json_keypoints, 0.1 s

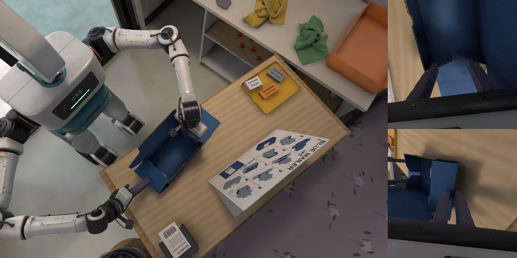R 522 -112 79, 8 71 -70, -7 -70 -71, 14. L 554 167 93, 3 0 -100, -100 9 -3, 70. Base. Camera 698 -98 1113, -14 27 -95, 82 57 5
{"right": {"points": [512.3, -196.5, 163.7, 523.0, -100.1, 91.1, 520.7, -123.6, 67.2]}, "left": {"points": [550.6, 166.9, 213.0, 509.0, 170.8, 91.9, 598.2, 162.8, 94.2]}, "base": [0.0, 0.0, 0.000]}

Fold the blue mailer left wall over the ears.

{"right": {"points": [513.1, -191.1, 156.8, 523.0, -94.8, 84.0, 520.6, -118.3, 60.2]}, "left": {"points": [551.0, 167.0, 200.9, 509.2, 170.8, 79.9, 598.2, 162.9, 81.9]}}
